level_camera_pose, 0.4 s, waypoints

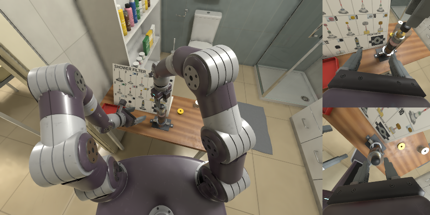R 2 571 417, 1 100 0, 72 -1 70, 44. L -129 631 382, 51 61 60, 76 0 -65, 78. Base. Head 0 56. Camera 816, 0 83 56, 100 0 0
R500643354501600500572499570044 L468658345551561560576500435078 B500500500 E500500

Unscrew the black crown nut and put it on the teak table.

R501643354 L468657345551561560576500435078
